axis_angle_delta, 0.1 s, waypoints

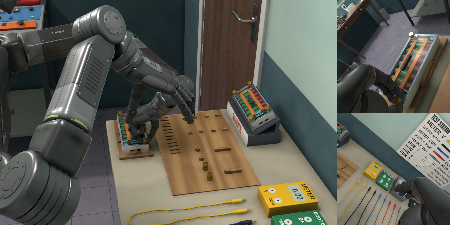R 434 -230 357, 0 0 -100, 100 0 0, 96, tips 15 -12 123, 21 106 124, 4 106 125, -13 107 122, -28 104 102. L 457 139 52, 0 0 -100, 85 -53 0, 8, tips 16 -36 124, 24 -58 125, 6 -59 125, -10 -42 58, -21 -41 53. Base. Camera 299 -1028 856, 16 84 -52, 98 -19 0

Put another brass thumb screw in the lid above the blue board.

right position: 0.0 0.1 0.0; rotation: -0.81 0.58 -0.06 0.2
left position: 0.0 0.0 0.0; rotation: 0.69 -0.72 -0.10 0.3; gripper: 0.0; thumb: 0.0 -0.3 -0.1; index: -0.1 0.2 -0.1; middle: 0.0 0.1 0.0; ring: 0.1 0.0 0.0; little: 0.0 0.1 0.1
base: 0.0 0.0 0.0
